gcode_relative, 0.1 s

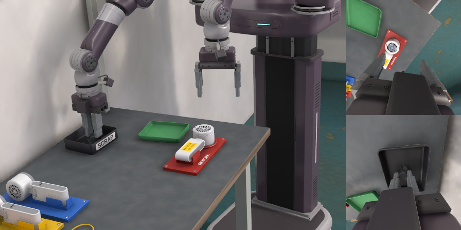R 605 -262 37, 1 1 -100, 18 -98 -1, 22. L 440 83 167, 1 0 -100, -47 88 -1, 94. Base. Camera 1692 901 750, -72 -57 -40, -59 80 -7

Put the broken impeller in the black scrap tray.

T1 G91 G1 X0.1 Y-0.3 Z-0.9 A0.0 B0.0 C0.0 S40.3
